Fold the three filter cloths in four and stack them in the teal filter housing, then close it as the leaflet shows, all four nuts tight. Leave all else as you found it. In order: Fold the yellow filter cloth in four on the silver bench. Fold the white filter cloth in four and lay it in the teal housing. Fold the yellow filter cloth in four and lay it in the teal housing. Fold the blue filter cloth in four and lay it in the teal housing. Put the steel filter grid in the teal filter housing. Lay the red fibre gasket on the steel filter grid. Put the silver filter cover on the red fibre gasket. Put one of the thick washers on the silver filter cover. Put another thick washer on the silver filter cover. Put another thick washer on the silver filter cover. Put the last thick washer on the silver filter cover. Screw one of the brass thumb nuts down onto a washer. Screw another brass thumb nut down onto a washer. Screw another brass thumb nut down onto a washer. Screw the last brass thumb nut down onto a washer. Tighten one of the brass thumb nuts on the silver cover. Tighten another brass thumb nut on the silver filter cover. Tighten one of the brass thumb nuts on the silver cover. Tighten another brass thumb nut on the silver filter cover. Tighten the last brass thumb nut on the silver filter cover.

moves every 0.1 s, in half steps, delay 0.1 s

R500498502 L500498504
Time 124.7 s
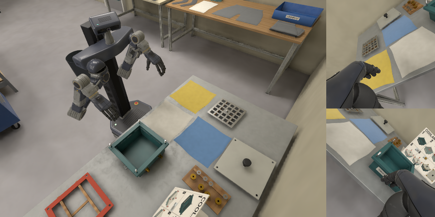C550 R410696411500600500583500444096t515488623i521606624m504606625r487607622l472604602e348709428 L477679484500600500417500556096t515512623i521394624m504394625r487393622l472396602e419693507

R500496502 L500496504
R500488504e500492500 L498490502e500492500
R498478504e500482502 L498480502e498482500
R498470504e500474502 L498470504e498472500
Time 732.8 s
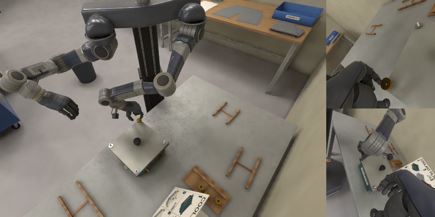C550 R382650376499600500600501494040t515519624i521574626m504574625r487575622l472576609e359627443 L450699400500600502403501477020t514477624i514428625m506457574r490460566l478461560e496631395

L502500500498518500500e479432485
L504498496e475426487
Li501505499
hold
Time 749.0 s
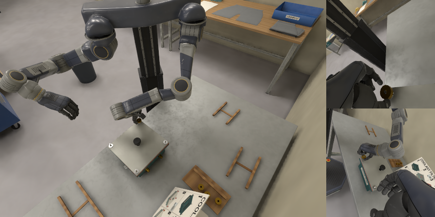C550 R382650375499600500600501494040t515519624i521574626m504574625r487575622l472576609e359627443 L453699399498600502470501405020t515478624i515429625m507457574r490459566l479461559e514633389

Li500504500
Li500504500
Li500504500
Li500504500
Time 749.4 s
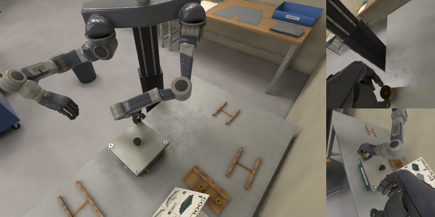C550 R382650376499600500600501494040t515519624i521574626m504574625r487575622l472576609e359627443 L453699399498600502470501405019t515479624i515435625m507457574r490459566l479461559e514633389

Li500504500
Li500504500
Li500504500
Li501504500
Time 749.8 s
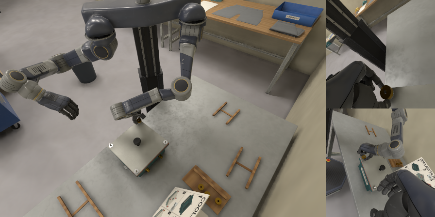C550 R382650375499600500600501494040t515519624i521574626m504574625r487575622l472576609e359627443 L453699399498600502470501405016t515479624i515440625m507457574r490459566l479461559e514633389

Lt500498500i500501500
Lt501494499i501505498m500500499r500500499l500500499
Lt501493499m500500497r500500497l500500497
Lt500493499i501506498
Lm500500497r500500497l501500498
Lm500500497r500500497l501499498
Lm500500497l500499498
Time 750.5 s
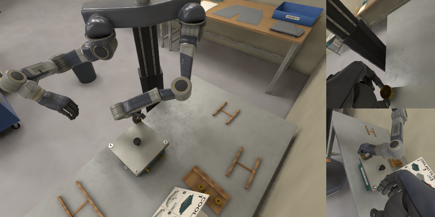C550 R382650375499600500600501494040t515519624i521574626m504574625r487575622l472576609e359627443 L453699399498600502470501405014t515477624i516441625m507456571r490460563l479461556e514633389

Lt501493499m500500497r500500497l500500498
Li501507498m500500497r500499498l500499498
Lm500500497
Lm500500497r499499498l500499499
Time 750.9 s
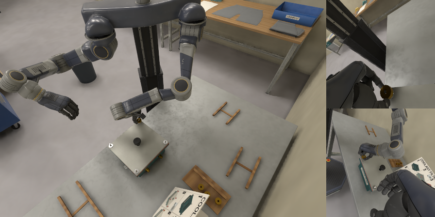C550 R382650375499600500600501494040t515519624i521574626m504574625r487575622l472576609e359627443 L453699399498600502470501405014t515477624i516441625m507456567r490459559l479459553e514633389

Lt500492499m500499498l500500499
Lm500499498r500499498l500500499
Li501508498
Lr500499499l500499499
L502498502500518500500t501491498m500500499
L502500502500544500500i501509497r499499499
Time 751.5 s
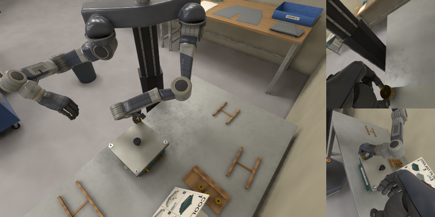C550 R382650375499600500600501494040t515519624i521574626m504574625r487575622l472576609e359627443 L453699399498600502470501405014t515477624i516441625m507455564r490458557l478459552e514633389

L502500504500558500500t501490498i502510497
L502500502498560500500t499490498i502512496
L502500502498560500500t498488497i502513495
L504498500498560500500t500492498i502513495
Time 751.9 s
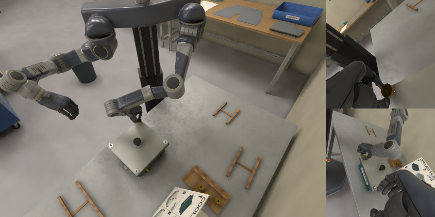C550 R382650376499600500600501494040t515519624i521574626m504574625r487575622l472576609e359627443 L452699400499600503436502423010t515473624i516441625m507455563r489457556l478458551e505630390

L504498498498560500500t501495499
L504498498498562500500t502493499
L504498500498560500500i502512496
L504498498498542500500t501495499i502512496
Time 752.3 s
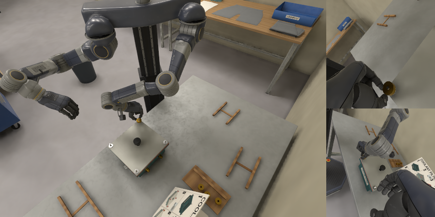C550 R382650376499600500600501494040t515519624i521574626m504574625r487575622l472576609e359627443 L453699401500600503409501459002t515466622i516444624m507455563r489457556l478458551e498628393

Lt501496499
L502498492498504500500i502511496
hold
L502500500500500500500t501497499
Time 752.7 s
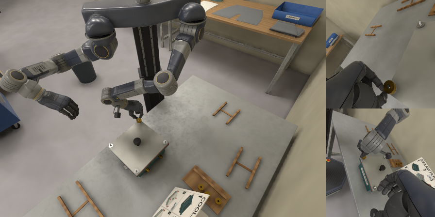C550 R382650376499600500600501494040t515519624i521574626m504574625r487575622l472576609e359627443 L453699402501600503403501478000t516463622i517447624m507455563r489457556l478458551e497627393

Lt500499500i501507498m499500501r500500501l501501501
Lt500507502i499494501m499501505r501502503l500501501
Lt499513503i498482502m499501509r500501505l501503505
Lt499514502i498480501m500501505r500502507l501502506
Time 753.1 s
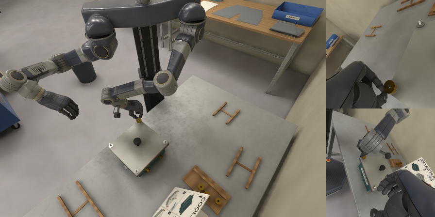C550 R382650376499600500600501494040t515519624i521574626m504574625r487575622l472576609e359627443 L453699402501600504402502478000t515464622i517448624m506456565r490458558l478459552e497627393

Lt500509501i499482501m500500502r500501506
Li499493500m500500502r500501504l500500503
Li500499500l500500502
Lr500500501
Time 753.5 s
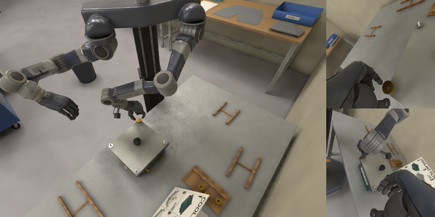C550 R382650375499600500600501494040t515519624i521574626m504574625r487575622l472576609e359627443 L453699401501600503402502478020t515477624i515427625m506456571r490460565l479461558e497627393

Lm500500502
Lm500500502
Li500501500
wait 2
L502498502500494500500
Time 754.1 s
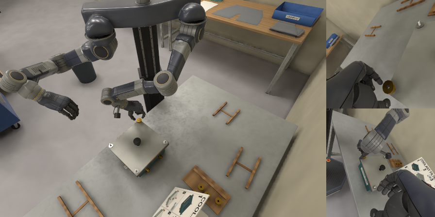C550 R382650375499600500600501494040t515519624i521574626m504574625r487575622l472576609e359627443 L453699401501600503403502478020t515478624i515428625m506457574r490460566l479461559e497627393

L504498502500476500500
L508500500500460500500
L510500498500454500500
L508500500500452500500
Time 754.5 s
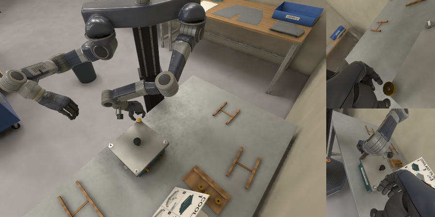C550 R382650376499600500600501494040t515519624i521574626m504574625r487575622l472576609e359627443 L454699401500600503407502462020t515478624i515428625m506457574r490460566l479461559e499629393

L508500502500454500500
L508498502500454500500
L508498502500454500500
L508500500500452500500t503497500
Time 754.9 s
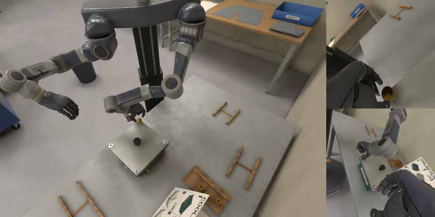C550 R382650376499600500600501494040t515519624i521574626m504574625r487575622l472576609e359627443 L455699401499600504427502432023t513480625i515428625m506457574r490460566l479461559e505632391

L502498502500512500500t505496500
Lt507495499
Lt508494499
Lt505494499
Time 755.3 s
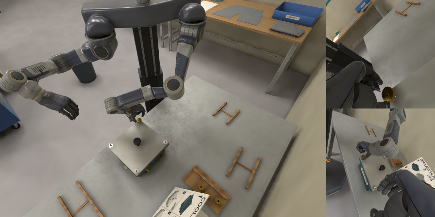C550 R382650375499600500600501494040t515519624i521574626m504574625r487575622l472576609e359627443 L454699401499600504429502430023t513480625i515428625m506457574r490460566l479461559e506633392

Lt505494499
Lt505502500i500493500
L506498502500504500500t505506500i500491500
L506498502500508500500t505506500
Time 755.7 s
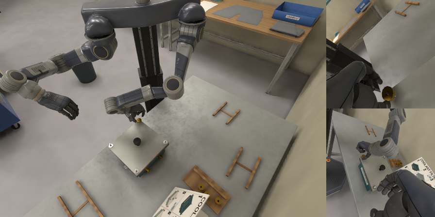C550 R382650376499600500600501494040t515519624i521574626m504574625r487575622l472576609e359627443 L454699401499600504429502430026t515482624i515425625m506457574r490460566l479461559e506633392

L502500502498508500500t504505500
L500500502498508500500t502503500
L500498502500508500500t499502500
L502498504500508500500t497500500
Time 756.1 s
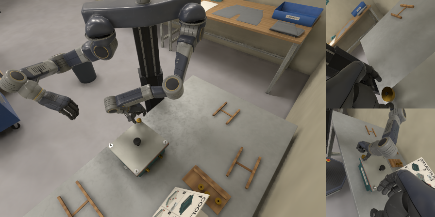C550 R382650375499600500600501494040t515519624i521574626m504574625r487575622l472576609e359627443 L455699401499600504425502434035t519488624i515420625m506457574r490460566l479461559e505633392

L502500504500508500500t496499500
L502500504500508500500
L502498502500508500500
hold
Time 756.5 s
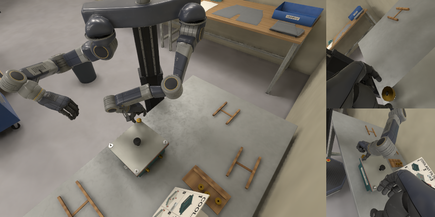C550 R382650375499600500600501494040t515519624i521574626m504574625r487575622l472576609e359627443 L455699401500600504421502439035t515487624i515420625m506457574r490460566l479461559e504633392

hold
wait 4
L502498502500494500500
L502498502500474500500
L504500500500454500500
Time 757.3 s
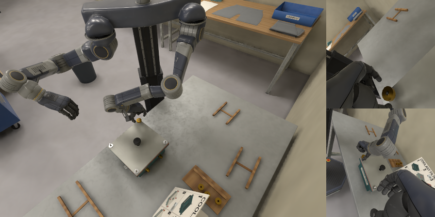C550 R382650376499600500600501494040t515519624i521574626m504574625r487575622l472576609e359627443 L455699401500600504421502439034t515487624i515420625m506457574r490460566l479461559e504633392

L506500500500444500500
L506500502500442500500
L504498502500442500500
L502498502500448502500
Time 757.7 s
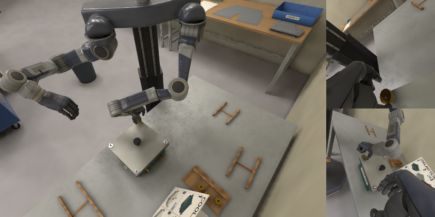C550 R382650375499600500600501494040t515519624i521574626m504574625r487575622l472576609e359627443 L455699401498600504450502413035t515488624i515420625m506457574r490460566l479461559e512637392

L502498502500470502500
hold
L502500504
hold
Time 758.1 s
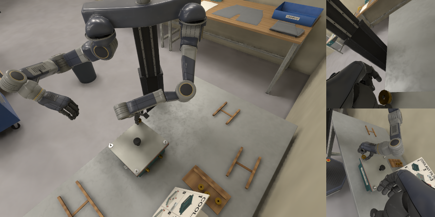C550 R382650376499600500600501494040t515519624i521574626m504574625r487575622l472576609e359627443 L455699400497600503473502404035t515488624i515420625m506456574r490460566l479461559e518640392

hold
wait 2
Li500505500
Lt500499500
Lt500499500i500505500
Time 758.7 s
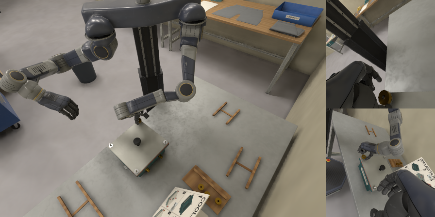C550 R382650375499600500600501494040t515519624i521574626m504574625r487575622l472576609e359627443 L455699400497600503473502404034t515488624i515422625m506456574r490460566l479461559e518640392

Lt500499500i500504500
Li500504500
Li499504500
Li499504500
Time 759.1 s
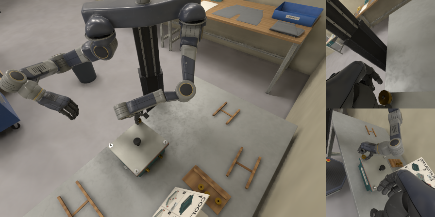C550 R382650375499600500600501494040t515519624i521574626m504574625r487575622l472576609e359627443 L455699400497600503473502404032t515489624i515427625m506457574r490460566l479461559e518640392

L502500502i500504500
Li500505500
Li500505500
Li500505500
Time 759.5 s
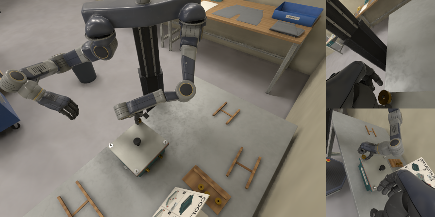C550 R382650375499600500600501494040t515519624i521574626m504574625r487575622l472576609e359627443 L455699400497600503473502404029t515488624i515432625m506457574r490460566l479461559e518640392

Li500505500
Li500505500
Li500505500
Li500505500
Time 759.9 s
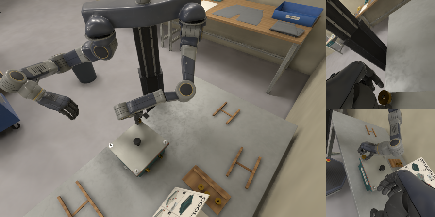C550 R382650375499600500600501494040t515519624i521574626m504574625r487575622l472576609e359627443 L455699400497600503473502404026t515488624i515438626m506457574r490460566l479461559e518640392

Li500505500
Li500505500
Li501506500
Li501506500
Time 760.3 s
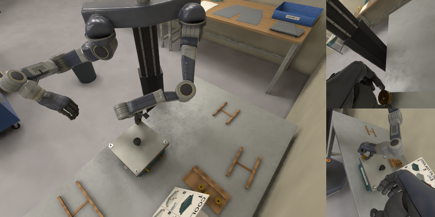C550 R382650375499600500600501494040t515519624i521574626m504574625r487575622l472576609e359627443 L455699400497600503473502404023t515488624i516444626m506457574r490460566l479461559e518640392

Lt500495500i500503499
Lt501490499i501506497m500500499r500500499l500500499
Lt501487499i502508496m500500497r500500497l501500497
hold
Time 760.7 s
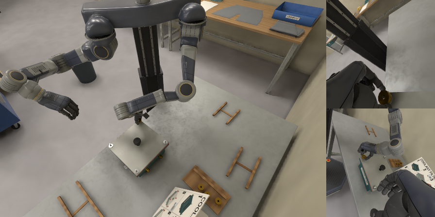C550 R382650376499600500600501494040t515519624i521574626m504574625r487575622l472576609e359627443 L455699400497600503473502404021t515487624i516447625m506456574r490460566l479461559e518640392

Lt501487499i502509497m500500497r500500497l501499497
Lt501487499m500500497r500500497l501500498
Li501510497m500500497l500500498
Lt501485498i501511496m500500497r500500497l500500498
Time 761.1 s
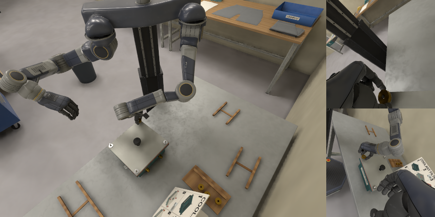C550 R382650375499600500600501494040t515519624i521574626m504574625r487575622l472576609e359627443 L455699400497600503473502404019t515486624i518447625m506456569r490460561l479461555e518640392

Lt501484498i501512495m500500497l500500498
Lm500500497r500499497l500499498
Li501512495m500500497l500499498
Lm500500497r500499498
hold
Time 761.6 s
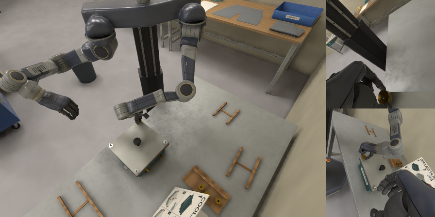C550 R382650375499600500600501494040t515519624i521574626m504574625r487575622l472576609e359627443 L455699400497600503473502404019t515486625i517447625m506456565r490459558l479460552e518640392

Lm500499498r500499499l500499499
hold
L500498502500516500500
L500498502500542500500r499499499
L500498504500558500500
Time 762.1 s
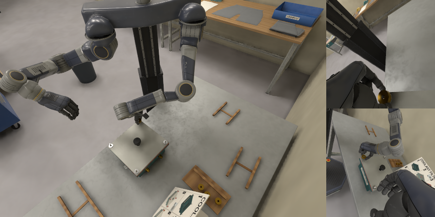C550 R382650375499600500600501494040t515519624i521574626m504574625r487575622l472576609e359627443 L455699400497600503468502405020t515486625i516447625m506455563r490458557l478459551e517640392

L500498502498562500500
L500498502498564500500t497484497
L500498502500564500500
L502498502500564500500t494487498
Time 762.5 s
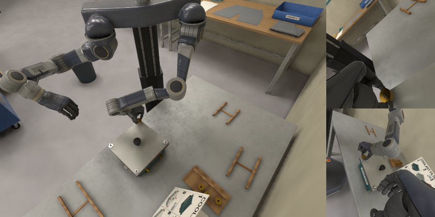C550 R382650375499600500600501494040t515519624i521574626m504574625r487575622l472576609e359627443 L455699400499600504430502429018t519484625i516447625m506455563r490457556l478458551e507636392

L502498502498564500500
L500498504498564500500t490487498i503514495
L502498500498548500500t498491498i503514494
L502498496498522500500t502495499i503515494
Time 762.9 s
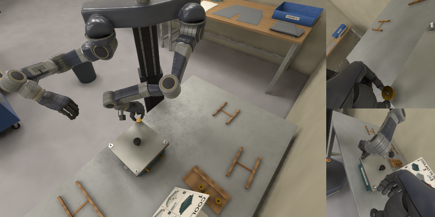C550 R382650376499600500600501494040t515519624i521574626m504574625r487575622l472576609e359627443 L455699401501600504405502469012t513478624i517448625m506455563r490457556l478458551e501633393

Li501513494
L498498492t503498500i500511495
Le500518510
Lt502499500i502505498
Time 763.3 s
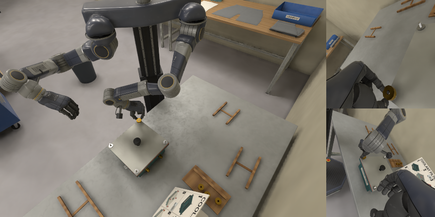C550 R383650376499600500600501494040t515519624i521574626m504574625r487575622l472576609e359627443 L456699401501600504402502478008t512475623i517450625m506455562r490457556l478458551e500632394

Lt500501500i501501500
Lt500502500i501499500
Lt501504500i501498500
Lt501505500i501498499
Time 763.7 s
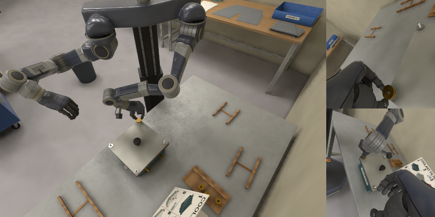C550 R382650376499600500600501494040t515519624i521574626m504574625r487575622l472576609e359627443 L456699401501600504402502478010t512476623i517446626m506455562r490457556l478458551e501635395

Lt501509500i500487499m500501503r500501502l500501502
Lt501516501i499473499m500501506r500501504l500501503
Lt502512501i498471498m500500507r501503505l501503504
Lt502505501i498486500m500500506r500501506l501501505
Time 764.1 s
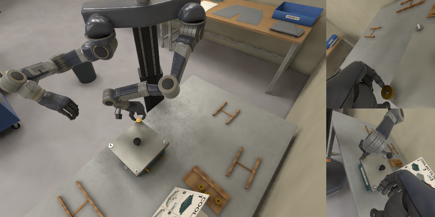C550 R382650375499600500600501494040t515519624i521574626m504574625r487575622l472576609e359627443 L455699400501600504402502478027t513486623i518432625m506456565r490458558l478459553e501635395

Lt501498500i498499500m500500506
Lt500495500i499504501r500499503l500500503
Lt500496500r500500502
Lr500500502l500500502
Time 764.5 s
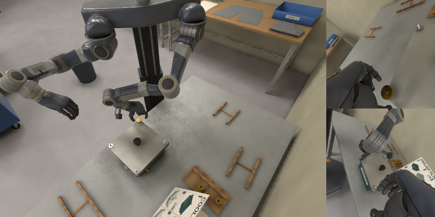C550 R382650376499600500600501494040t515519624i521574626m504574625r487575622l472576609e359627443 L455699400501600503403502478037t515490624i515418625m506456573r490459564l479461558e501635395

hold
hold
L498492496498498500500
L494484490498494500500
L496482492498490502500e494482492
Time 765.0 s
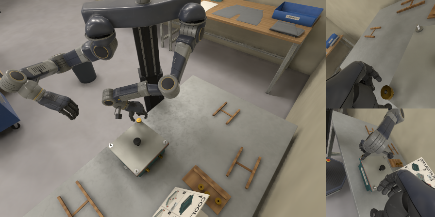C550 R382650376499600500600501494040t515519624i521574626m504574625r487575622l472576609e359627443 L455698399501600503403502477035t515487624i515419625m506456574r490459566l478461560e500634395

L498484496496486502500e500482490
L500482500496478500500e502482490
L502482504498474500500e504482490
L502488502498482502500e504488492
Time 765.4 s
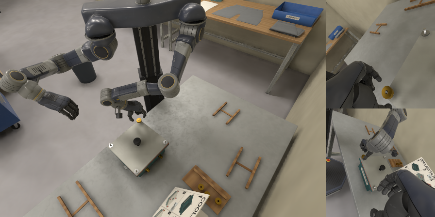C550 R382650375499600500600501494040t515519624i521574626m504574625r487575622l472576609e359627443 L454695398500600501407501464035t515487624i515419625m506456574r490459566l478461560e500631393

hold
hold
hold
L502500502500486500500t500496500i500505500e500494498
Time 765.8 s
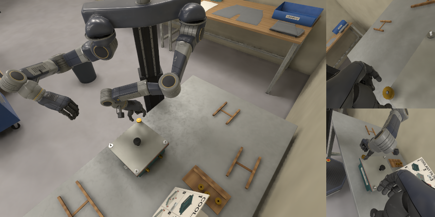C550 R382650376499600500600501494040t515519624i521574626m504574625r487575622l472576609e359627443 L454694398500600500409500459035t515487624i515419625m506456574r490459566l478461560e501629392

L502500502500466500500e506486492
L502498502500448500500t500496500i500505500e515482485
L502498502500434500500t500499500i500502500
L502498502502426500500t501494500i501506500m500500499r500500499l501500499e542514490
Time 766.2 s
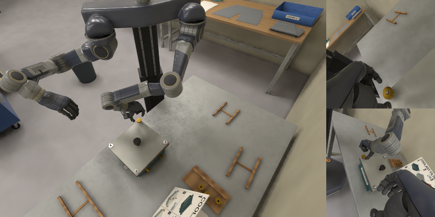C550 R382650376499600500600501494040t515519624i521574626m504574625r487575622l472576609e359627443 L454694398500600500421500439029t515484624i515424625m506456574r490459566l478461560e503627390

L504500504502422502500t500499500i500501500m500500501r500501500l501500500
L504498502500422502500t500495499i500505499m500500499r500500499l500500499
L502498502500420500500t500501500i499497500m500500501r500500501l500500501e564524497
L502500502500420500500
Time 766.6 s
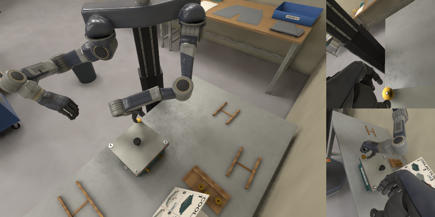C550 R382650375499600500600501494040t515519624i521574626m504574625r487575622l472576609e359627443 L454694397500600500474500403022t515480624i515428625m506456574r490460565l479461559e515632388

L502500504500422500500
L502500504500422500500
L502498502500422500500
L502498502500422500500
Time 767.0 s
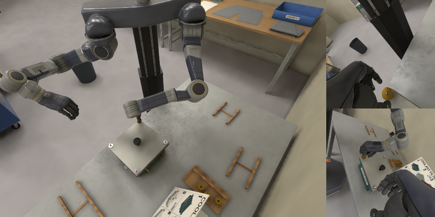C550 R382650375499600500600501494040t515519624i521574626m504574625r487575622l472576609e359627443 L454694398500600500534500406026t515481624i515425625m506456574r490460566l479461560e531639390

L502500504500420500500
L502500504500420500500
L502498504500422500500e556532542
L502500504500422500500
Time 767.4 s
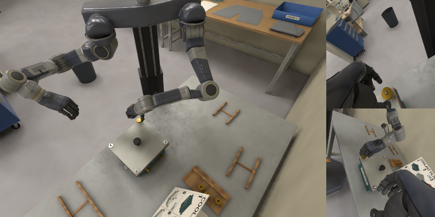C550 R382650376499600500600501494040t515519624i521574626m504574625r487575622l472576609e359627443 L454694398500600500581500442026t515481624i515425625m506456574r490460566l479461560e546647398

L502500502498422500500
L502498502498422500500
L500498504500420500500
L500500504500420500500
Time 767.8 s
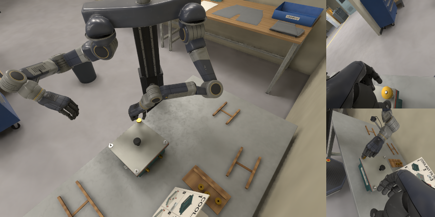C550 R382650376499600500600501494040t515519624i521574626m504574625r487575622l472576609e359627443 L454694398500600500600500497026t515481624i515425625m506456574r490460566l479461560e554655409

L502500502500422500500
L502500502500420500500
L502502502498422498500
L502502502498438498500
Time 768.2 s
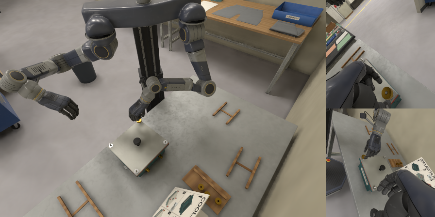C550 R382650376499600500600501494040t515519624i521574626m504574625r487575622l472576609e359627443 L454693398499600500584500554026t515481624i515425625m506456574r490460566l479461560e551666424

L504502502500458498500
L504502502500478498500
hold
hold
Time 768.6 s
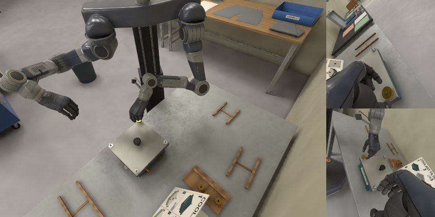C550 R382650376499600500600501494040t515519624i521574626m504574625r487575622l472576609e359627443 L454694398500600500566500575026t515481624i515425625m506456574r490460566l479461560e544670432

hold
L502502504
L502506504
L500512504e504500500
